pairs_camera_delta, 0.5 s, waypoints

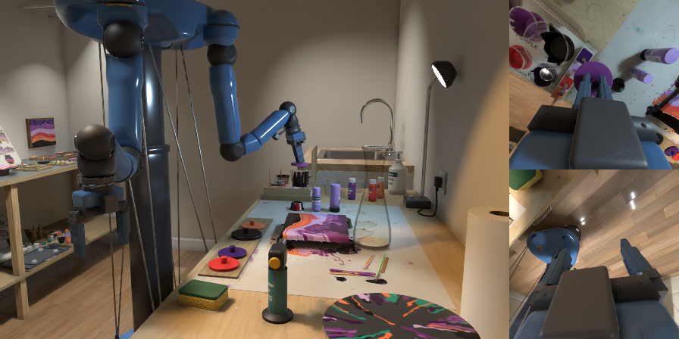R -329 163 878, 1 99 15, -60 13 -79, 94. L 200 -45 1789, 26 94 21, 26 14 -96, 16. Base. Camera 426, -1 -99 -15

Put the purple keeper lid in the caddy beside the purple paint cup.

R: position x=+0 y=+0 z=+0 | L: position x=+18 y=-9 z=+196 rotation rx=+0.3 ry=+6.4 rz=+0.7 grip=-15 | base forward=+0 left=+0 turn_left=+0.0
